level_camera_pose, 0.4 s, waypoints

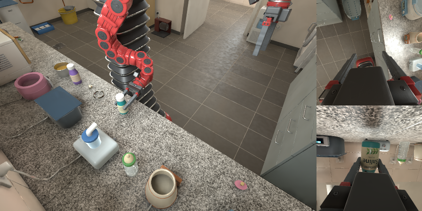R -171 616 531, -54 20 -82, 83 -4 -56, 47. L 388 308 551, 0 97 -23, -70 -17 -70, 80. Camera 703, 2 76 65, 100 -3 0
R457654383446520418583496444047 L597577388500597477430483430080

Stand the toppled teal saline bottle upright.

R454655386445518419583500444037
